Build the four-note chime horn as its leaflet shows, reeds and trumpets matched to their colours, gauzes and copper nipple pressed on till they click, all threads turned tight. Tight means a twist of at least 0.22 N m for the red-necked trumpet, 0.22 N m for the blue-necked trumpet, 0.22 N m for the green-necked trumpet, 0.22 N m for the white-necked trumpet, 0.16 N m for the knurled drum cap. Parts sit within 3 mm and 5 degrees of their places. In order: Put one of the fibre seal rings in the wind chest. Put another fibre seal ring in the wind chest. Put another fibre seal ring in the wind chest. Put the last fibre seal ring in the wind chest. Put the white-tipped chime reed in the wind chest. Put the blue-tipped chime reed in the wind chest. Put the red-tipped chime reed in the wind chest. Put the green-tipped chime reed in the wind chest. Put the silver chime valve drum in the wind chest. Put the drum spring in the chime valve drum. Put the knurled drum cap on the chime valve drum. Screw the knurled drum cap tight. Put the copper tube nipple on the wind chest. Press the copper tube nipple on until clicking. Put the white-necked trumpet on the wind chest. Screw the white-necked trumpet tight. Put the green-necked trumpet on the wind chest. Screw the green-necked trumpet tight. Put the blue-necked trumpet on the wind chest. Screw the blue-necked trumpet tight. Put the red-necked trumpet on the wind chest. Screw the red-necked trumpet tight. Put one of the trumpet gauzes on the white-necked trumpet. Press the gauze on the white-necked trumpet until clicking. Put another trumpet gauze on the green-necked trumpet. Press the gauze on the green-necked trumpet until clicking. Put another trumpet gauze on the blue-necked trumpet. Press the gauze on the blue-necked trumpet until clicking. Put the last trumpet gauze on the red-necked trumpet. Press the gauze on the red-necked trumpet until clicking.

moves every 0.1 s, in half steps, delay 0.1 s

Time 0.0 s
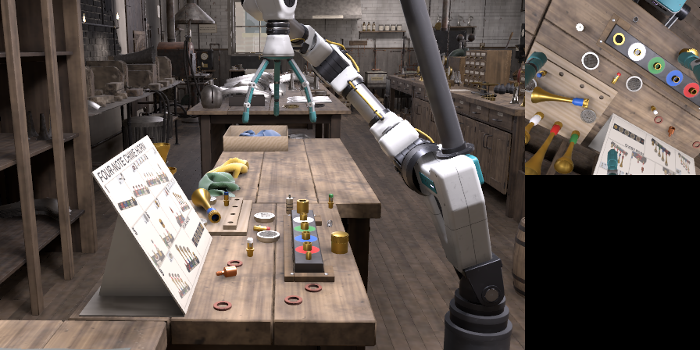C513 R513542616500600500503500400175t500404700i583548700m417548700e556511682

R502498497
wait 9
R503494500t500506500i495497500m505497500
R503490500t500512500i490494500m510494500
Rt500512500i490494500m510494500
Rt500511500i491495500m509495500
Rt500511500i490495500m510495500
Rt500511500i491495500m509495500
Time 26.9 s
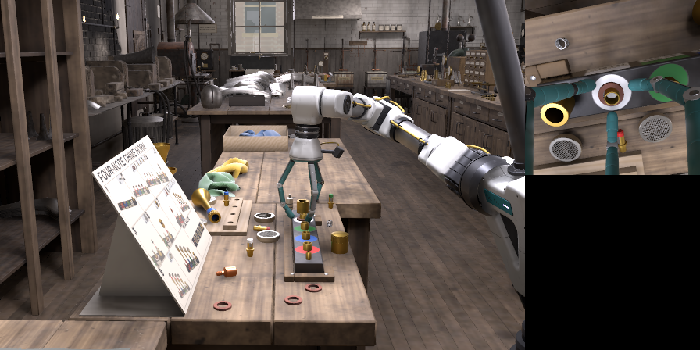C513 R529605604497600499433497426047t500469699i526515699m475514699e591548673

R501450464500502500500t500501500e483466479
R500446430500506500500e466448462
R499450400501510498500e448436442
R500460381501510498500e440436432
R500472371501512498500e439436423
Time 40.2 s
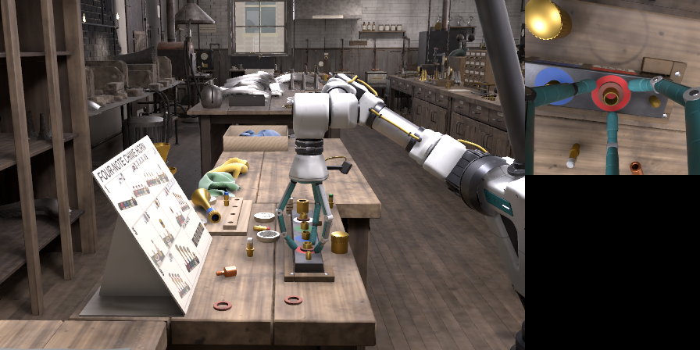C513 R527604547500600500459499409047t500470699i525515699m474515699e559530634

R492444445500496500500
R484450411502494501500e474474416
R476468381502494501500e463478386
R472484368502494501500e462486376
R475502365500492500500e462500373
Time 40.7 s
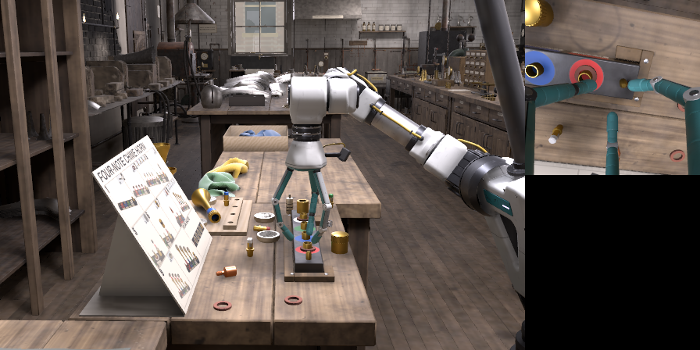C513 R524595535499600500462500407046t500471699i525515699m474515699e556525620

R474514367500492500500e465512375
R476530374500492500500e469522381
R478542385499494502500
R484554415499496502500
R489554449
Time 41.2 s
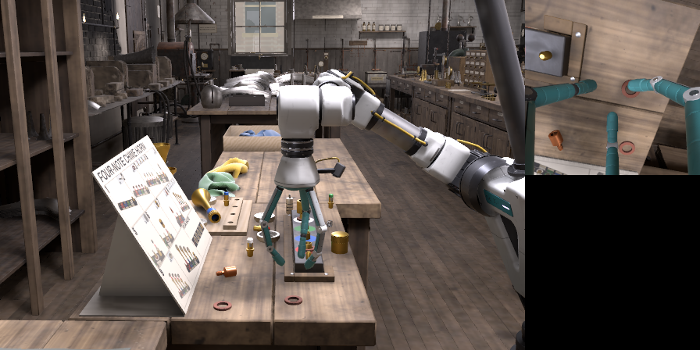C513 R519599506500600501467501405046t500471699i525515699m474515699e549526592

R496536478
hold
hold
hold
R503514500
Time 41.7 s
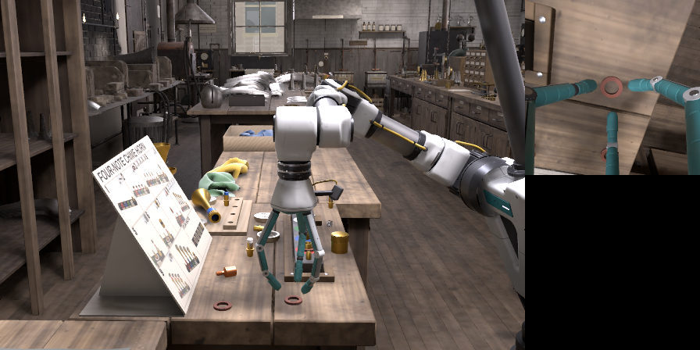C513 R517606500500600500468500405046t500471699i525515699m474515699e547531587

R503528500
R503538500
R503536500e492516504
R503522500e496508502
hold
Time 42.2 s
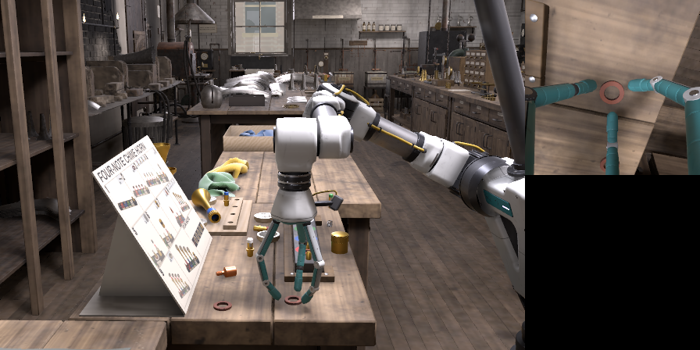C513 R517612500500600500468500405046t500471699i525515699m474515699e545533587

hold
hold
R502500497t500505500i496498500m504498500
hold
Rt500505500i496498500m504498500
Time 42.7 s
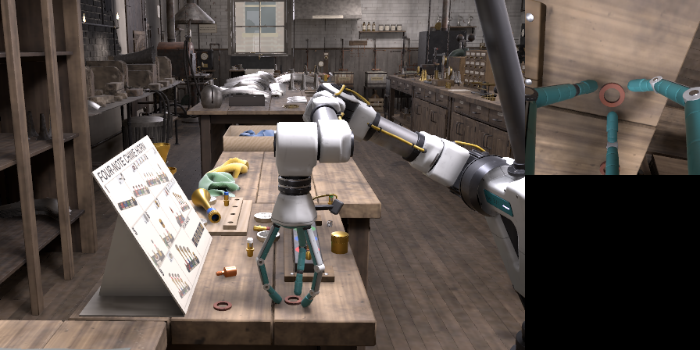C513 R517613500500600500468500405042t500474699i524514699m476514699e545533587

Rt500505500i496498500m504498500
Ri496498500m504498500
Rt500505500i497498500m504498500
Rt500505500i497498500m504498500
Rt500501500i500499500m501499500
Rt500504498i494496498m506496498
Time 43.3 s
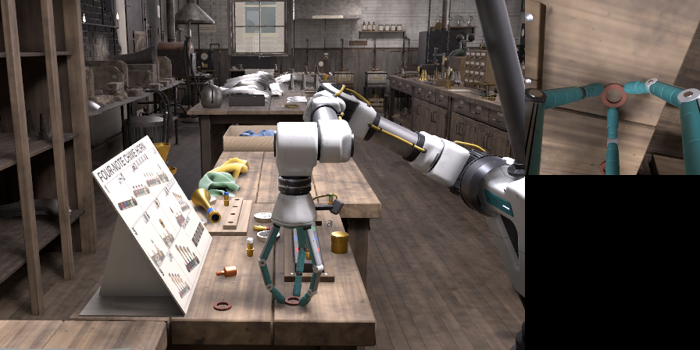C513 R517613500500600500468500405029t500481699i519511699m481511699e545533587

Rt500506498i491494497m509495497
R503498500i491495497
R503490500
R503480500i492496498
R502466501t500504499i493496499m507496499
R505450521t500505498i493496498m507496498
R512436552500502500500t500506498i492495497m509495497
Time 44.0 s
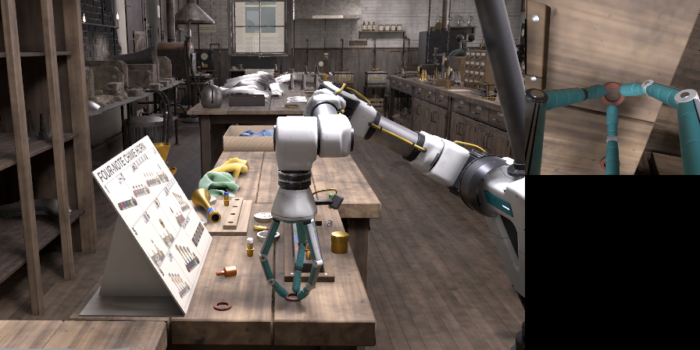C513 R517610500500600500468500405021t500485698i515509698m485509699e546532587

R518434586500504500500t500507498i490494497m510494497e522470587
R519438609500506500500t500508498i489494496m511494496e529470606
R521448617500506500500e530480611
R523456621501508498500e534486612
R524464622501508498500e537494611
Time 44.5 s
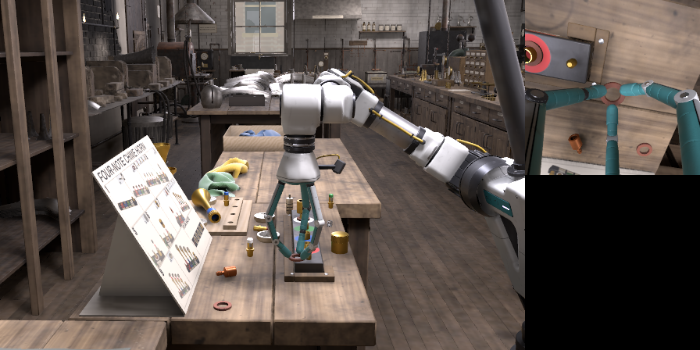C513 R520597521499600499465499406021t500485698i515509698m484509699e551526605

R523470624501508498500e540502611
R523476624501508498500e542510610
R524482626503508500500e548514609
R523490624503506500500e552520607
R523502621503506500500e549530600
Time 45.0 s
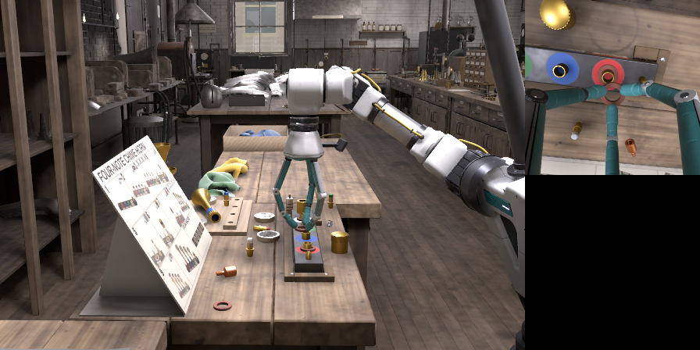C513 R525591549499600499459499409021t500485698i515509698m484509699e561525631

R518518600501506498500e541538587
R513534568e526534560
R509534536
R505522511
hold
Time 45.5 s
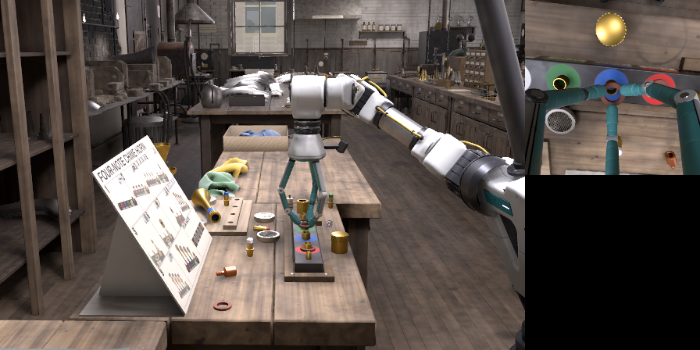C513 R528597567500600499456499410021t500485698i515509698m484509699e569531648

R502498497502500501500
hold
hold
R501504498
R501508498
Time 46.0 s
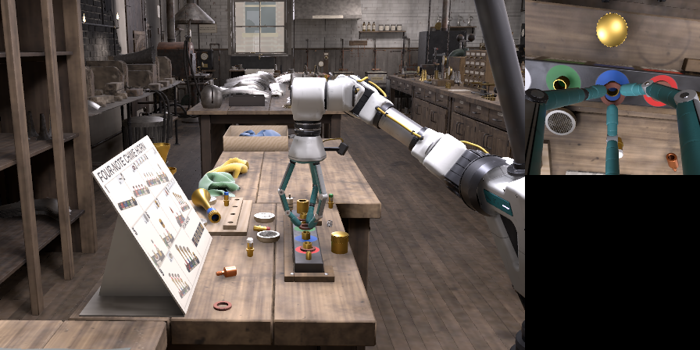C513 R528597567500600500456500410021t500485698i515509698m484509699e569532648

R501512498
R501510498500498500500
R502512497500488500500
R503516500500476500500
R503522500500478500500
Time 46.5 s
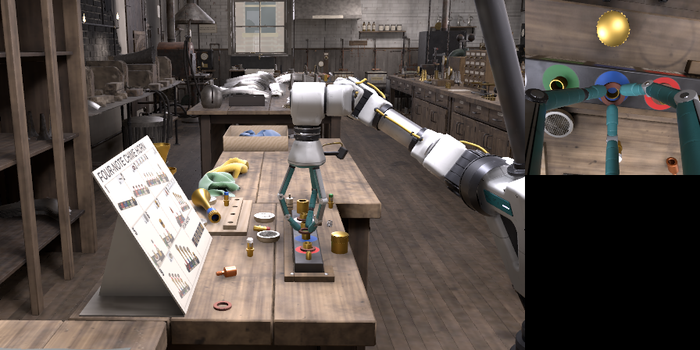C513 R528600566500600500460500408021t500485698i515509698m484509699e568533648

R503528500
R501530498
hold
hold
R500514497
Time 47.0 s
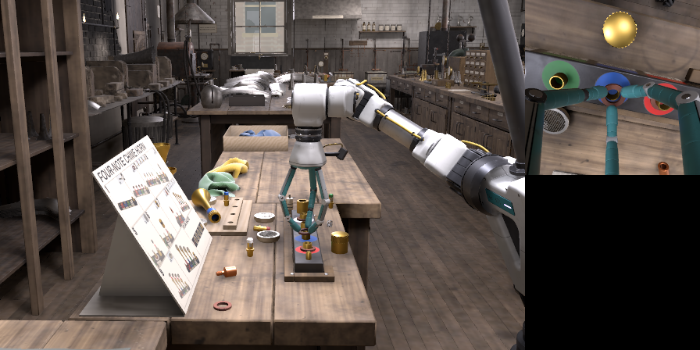C513 R528600567499600500467500406021t500486697i513511697m483509699e567534649

R501500498
R501486498
R503476500e511490505
hold
R506488499
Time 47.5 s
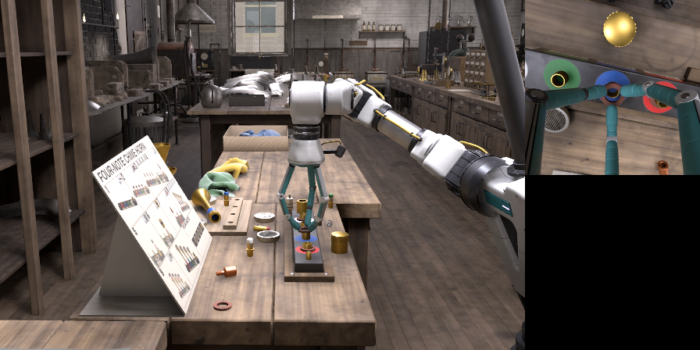C513 R528599567500600500467500406021t500485698i514510698m484508699e568534648

hold
hold
R502498497
hold
hold
R504502498500500503500
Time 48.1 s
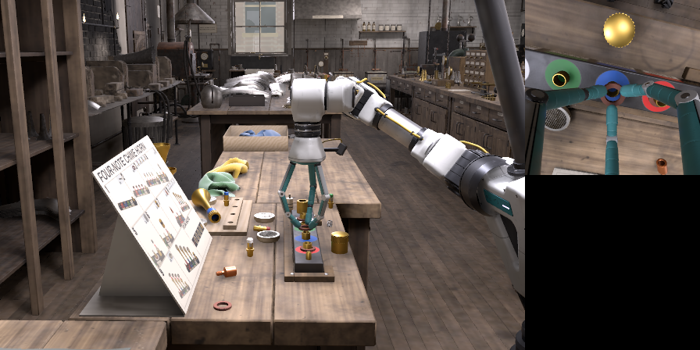C513 R528598567500600500467500406021t500485698i514510698m484508699e568533648

R506506499499500504500
R506508499
R504508498500498503500
R501510498500486500500
R501514498500476500500
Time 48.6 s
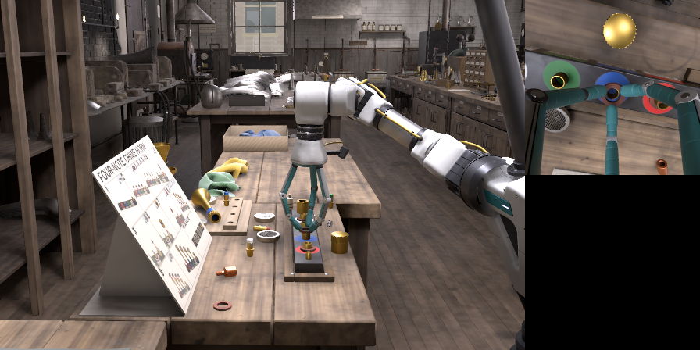C513 R528600567498600500468499405021t500485698i514510698m484508699e569533649

R501520498500478500500
R501524498
R502518497
hold
hold
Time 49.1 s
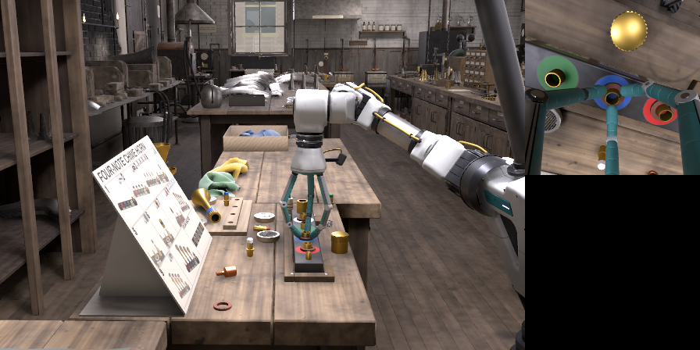C513 R528604567498600500479499402021t500485698i514509698m484508699e568536650

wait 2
Rt500507498i490493497
Rt500502499i495496499m506497498
Rt500493501i504501501m497502500
Rt500487501i510505501m491506501
Rt500486501i512507501m490507501
hold
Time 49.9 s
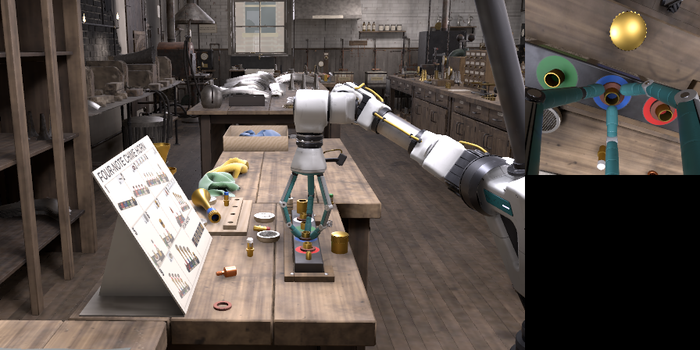C513 R528604567498600500478499402030t500478699i518510699m481510699e567536650

Rt500498500i503502500
hold
R502494497
R499476492
R491456481
R473448452500504500500e477470452
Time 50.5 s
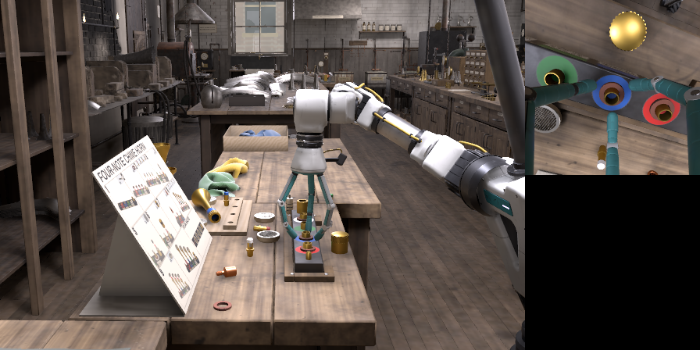C513 R528603566498600500478499402047t500470699i526515699m474515699e567536650

R456454423500508500500e460462421
R442466398500512500500
R434478388500512500500
R432488384500514500500
R432494384500514500500e447494380
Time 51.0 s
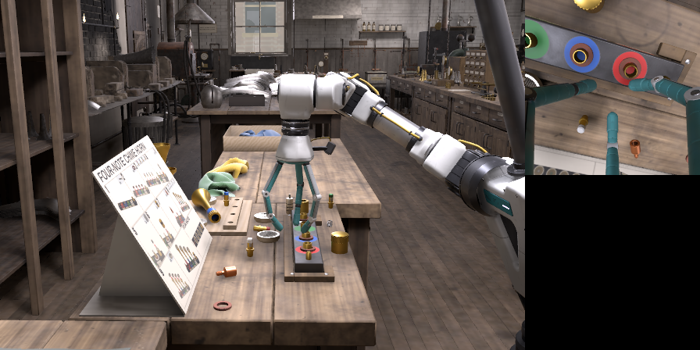C513 R518594550499600500473499404047t500470699i526515699m474515699e559529632

R432498384500514500500e452500376
R434500385499512502500e459504376
R434506385499512502500e460516372
R433510387499512502500e468522371
R433516387499512502500
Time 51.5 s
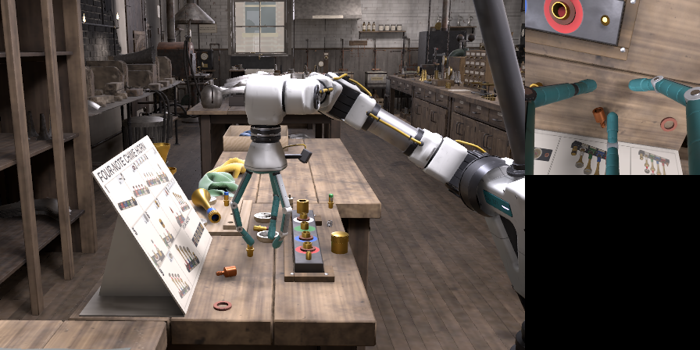C513 R503594525500600500463500407047t500470699i526515699m474515699e549528604

R434520388499512502500
R436530392499512502500
R442538398499512502500
R456546423499510502500e499552387
R474546453e498538426
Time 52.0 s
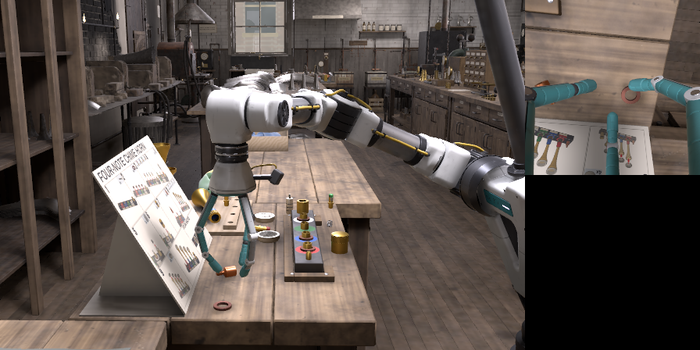C513 R488600501501600500455500411047t500470699i526515699m474515699e545537572

R489530480e497524469
R497514493
hold
hold
hold
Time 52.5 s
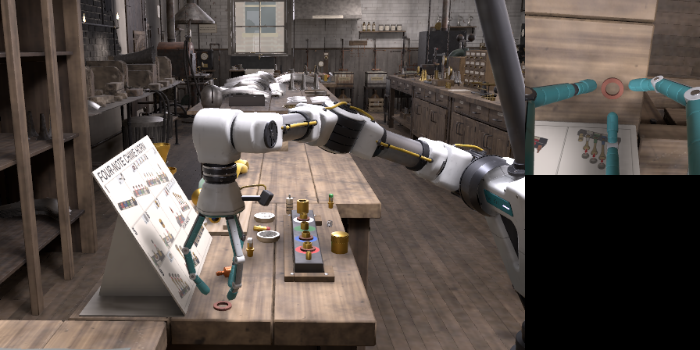C513 R484606494500600500452500412047t500470699i526515699m474515699e545541564

hold
hold
R504496501
hold
hold
R503498500
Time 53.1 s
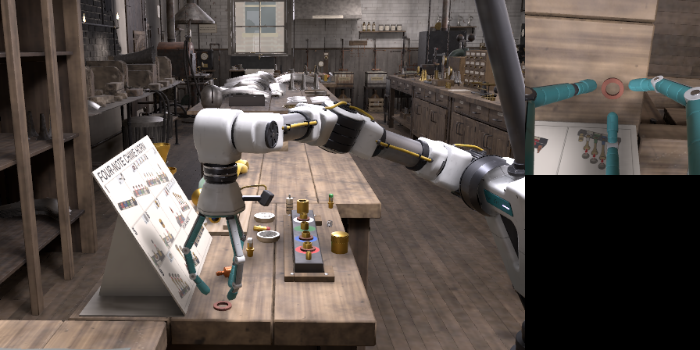C513 R484606495500600500452500412047t500470699i526515699m474515699e545541565

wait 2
R501514498
R500528497
R500538497
R501536498
R504522498
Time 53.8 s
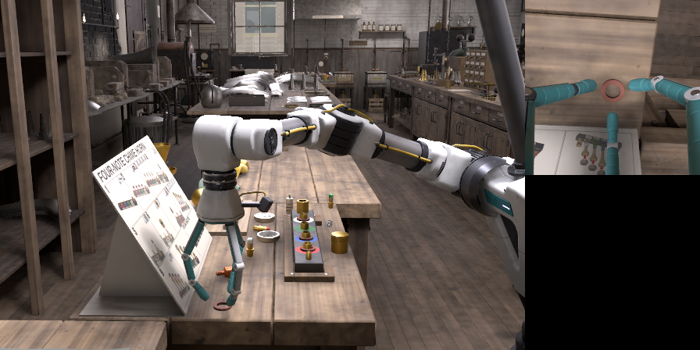C513 R484610495500600500452500412047t500470699i526515699m474515699e544543565

hold
hold
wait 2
Rt500504500i496498500m504498500
hold
Rt500504500i497498500
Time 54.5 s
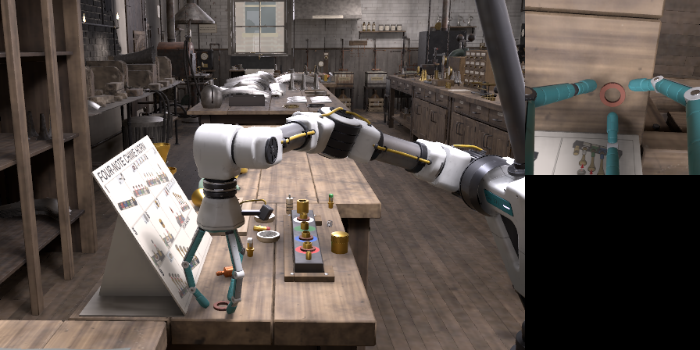C513 R484613494500600500452500412046t500471699i525515699m474515699e544545566

Rt500504500i497498500m504498500
Rt500504500i497498500m503498500
Rt500504500i497498500m503498500
Rt500504500i497498500m503498500
Rt500504500i497498500m503498500
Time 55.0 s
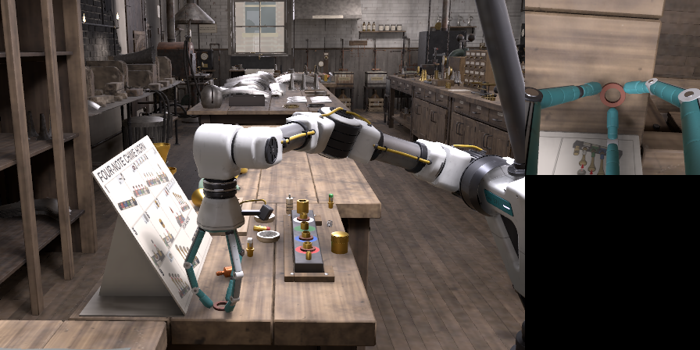C513 R484613495500600500452500412033t500478699i520512699m480512699e544545566

Rt500499500i497498500m503498500
Rt500503499i497498499m503498499
Rt500507498i492495497m508495497
R503502500
R503498500
R503492500
R503480500
R504468501t500504499i494497499m506497499
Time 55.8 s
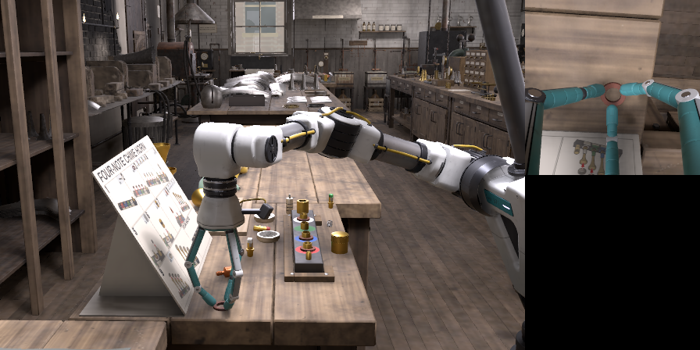C513 R484613495500600500452500412021t500484698i515508698m485508698e544545566

R513454519t500505499i492496498m508496498e505472513
R529444549t500506499i491495498m509496498
R543442581t500507498i489495497m510495497
R551448602500498500500i489494496m511494496
R556456608e510460629
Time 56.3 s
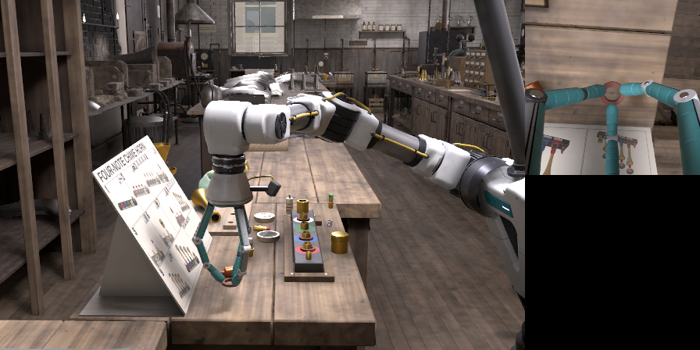C513 R489603504499600500452499412021t500484698i515508699m485508698e545537575

R558464609501498498500t500507498e516468624
R560468610e523474621
R561470611501498498500e525482618
R559474612e532488618
R559478612e537492614
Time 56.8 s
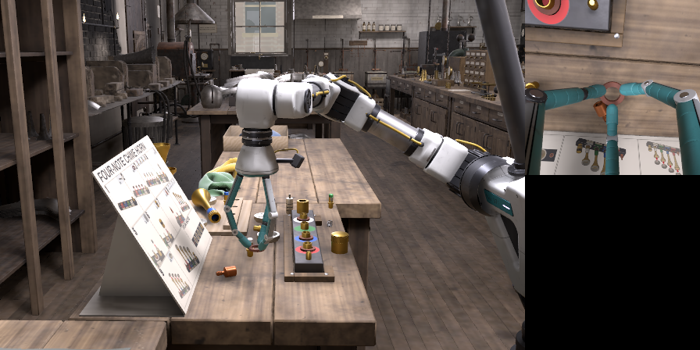C513 R501595529499600500454499411021t500484698i515508699m485508698e549529605

R560478610501498498500e542496610
R560480610e546502608
R559484612e552506607
R559486612501498498500
R560490613
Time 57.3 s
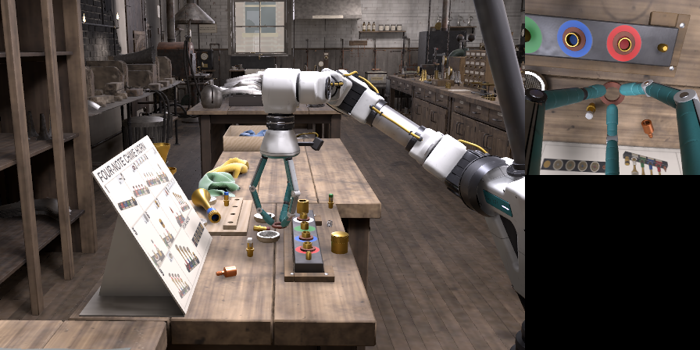C513 R513591554499600499455499411021t500484698i515508699m485508698e559527631

R559494612501498498500
R558500609e566532597
R558508606501498498500e568536591
R549520590
R535532561
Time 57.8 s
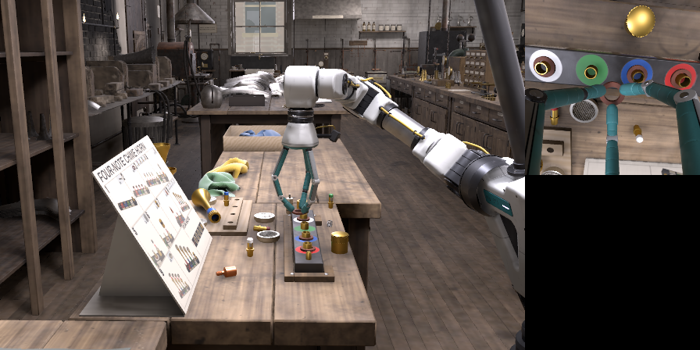C513 R525592579499600499456499410021t500484698i515508699m485508698e574533654

R519532533
R508520510
hold
hold
hold
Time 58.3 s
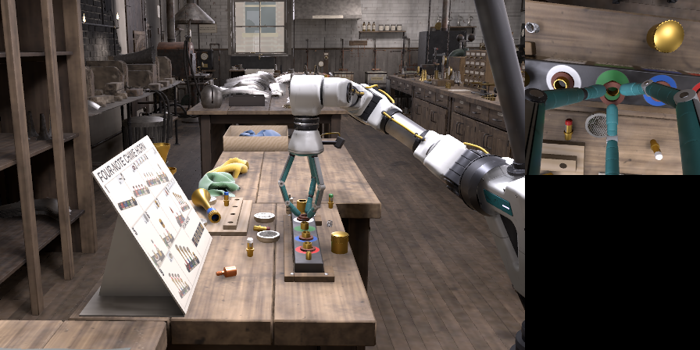C513 R529597585500600499456499410021t500484698i515508699m485508698e579538661

hold
hold
R502498497
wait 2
R501502498499500502500
R500506500495500504500
R500512500
R501514498496498502500
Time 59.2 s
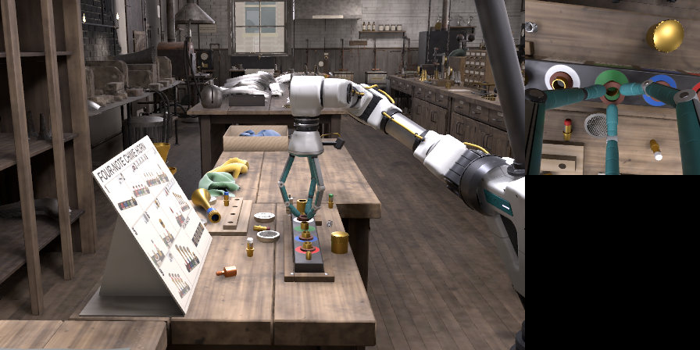C513 R528598585499600499456499410021t500484698i515508699m485508698e579539661

R501516498500486500500
R501516498500476500500
R501520498500478500500
R501528498
R501530498
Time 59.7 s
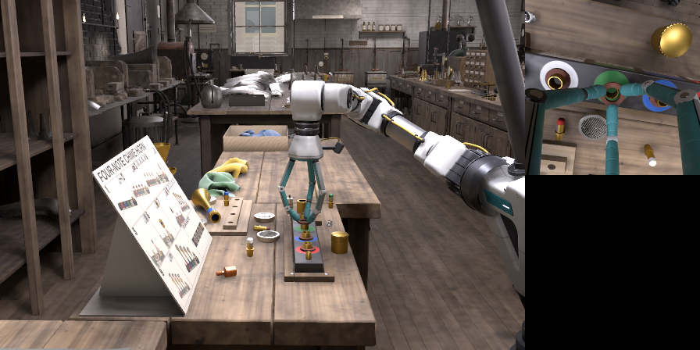C513 R528600585498600497466497406021t500484698i515509698m484508698e579541663

hold
hold
R501514498
R501500498e505500503
R501486498e508494503
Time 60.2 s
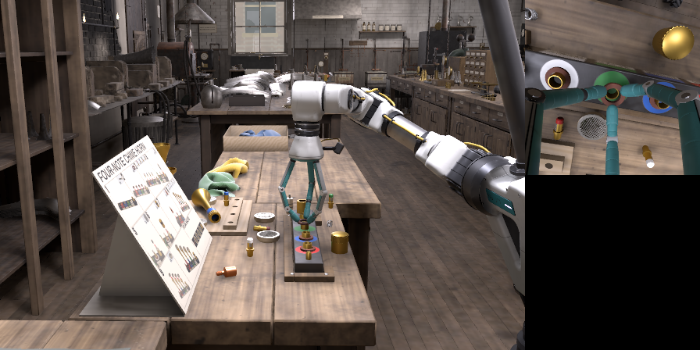C513 R528600585498600497467497406021t500485697i515510698m484509698e579542663

R503474500e507490500
hold
R504486498
hold
R502502497
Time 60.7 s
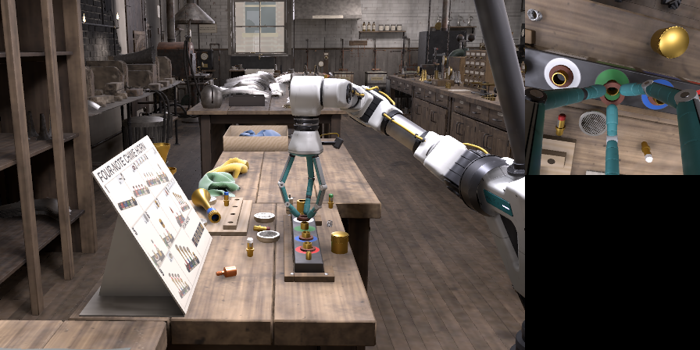C513 R528597585499600497467497406021t500484698i515508698m485508698e579540662

hold
hold
hold
R502502497503500500500
R502506497504500498500
R502508497
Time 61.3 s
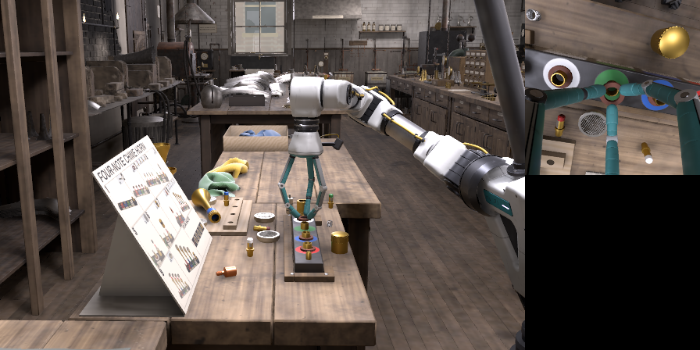C513 R528598585499600498467497406021t500484698i515508698m485508698e579540662

R501508498503498500500
R503510500502486501500
R502514497500476500500
R502520497500478500500
R501524498
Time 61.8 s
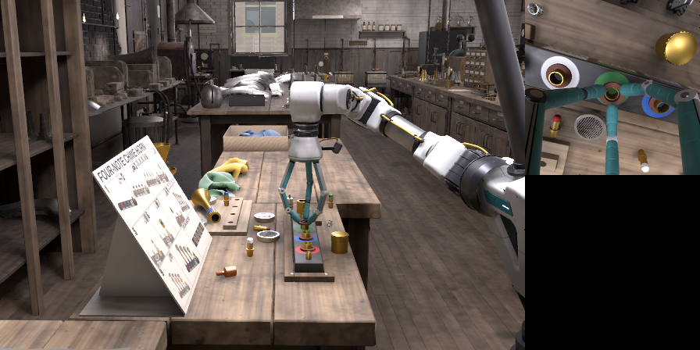C513 R528601585500600499476499403021t500484698i515508698m485508698e578541662

R503518500
hold
hold
hold
hold
hold
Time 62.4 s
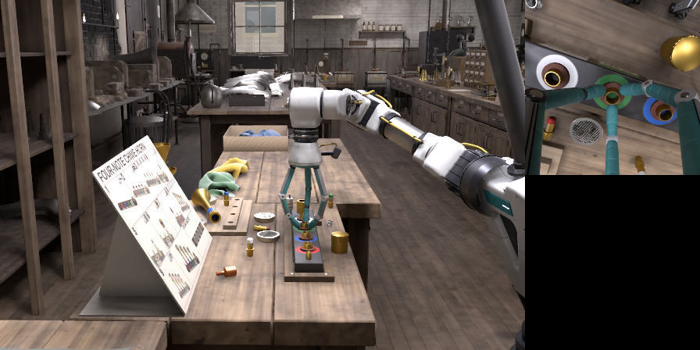C513 R528604585500600499479499402021t500484698i515508698m485508698e578543662

Rt500502499i494497498m506497498
Rt500494500i503502500m497502500
Rt500488501i510506501m490506501
R502498497t500487502i511507502m489507502
Rt500491501
Rt500498500
hold
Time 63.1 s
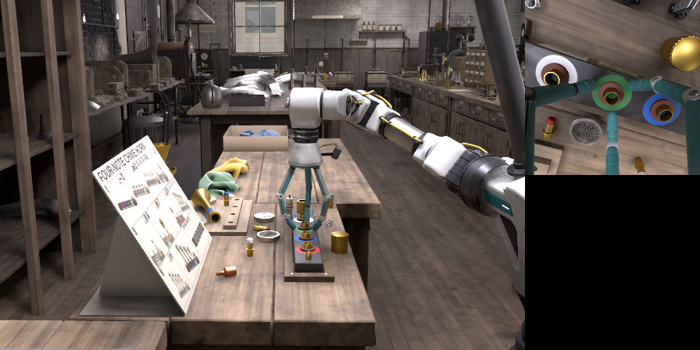C513 R528604585500600499479499402047t500470699i526515700m474515700e578543662

R501494498t500502500i497498500m503498500
R500478497t500507501i495497500m505497500
R493458493t500510501m505497500
R471444475500502500500t500505500i495497500m505497500e482468470
R447440458500504500500t500502500i499499500m501499500
R424450442502508501500t500506498i493496498m507496498
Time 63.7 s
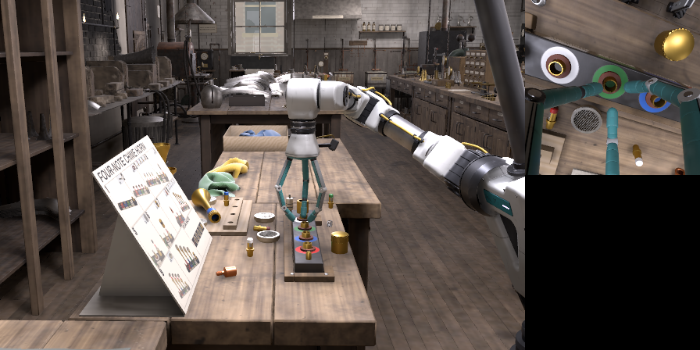C513 R525597583500600499478499402032t500479700i520511700m481511700e576540660

R412464434502508501500t500502500i498499500m502499500
R407480430502510501500t500503499i496498499m504498499e431480413
R406492429502510501500t500498501i501501501m499501501e437484412
R409508431500510503500
R419524438500508503500
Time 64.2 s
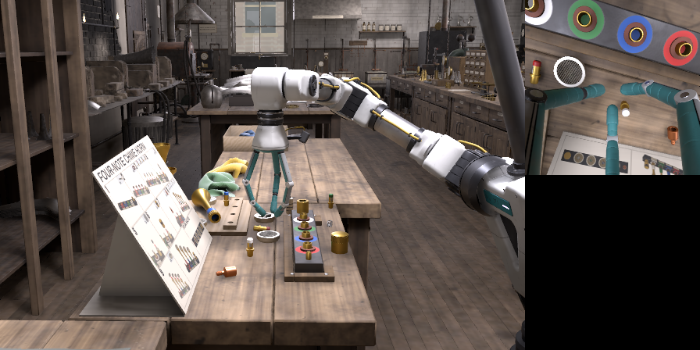C513 R506592569501600500472500404025t500482699i516509699m484509699e563532642

R443538455
R467542474
R488528489499502502500
R498512496
hold
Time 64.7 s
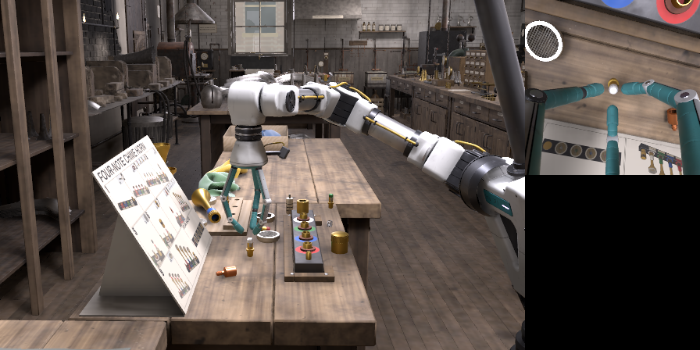C513 R495599561500600500468500405026t500481700i517510700m483510700e555535631

hold
hold
R502512497
R502528497e494512505
R504540498e494516508
R504536498e495514507
